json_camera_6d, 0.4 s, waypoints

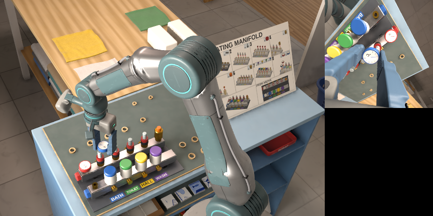R -206 120 1325, -5 70 71, -91 -32 26, 38. Base. Camera 1172, 5 -71 -70
{"arm": {"position": [-0.206, 0.120, 1.325], "rotation": [-0.410, 0.632, -0.657, -0.911, -0.324, 0.257], "gripper": 0.038}, "base": [0.000, 0.000, 0.000]}

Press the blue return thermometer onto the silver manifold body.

{"arm": {"position": [-0.227, 0.181, 1.266], "rotation": [-0.409, 0.625, -0.665, -0.911, -0.322, 0.258], "gripper": 0.032}, "base": [0.000, 0.000, 0.000]}
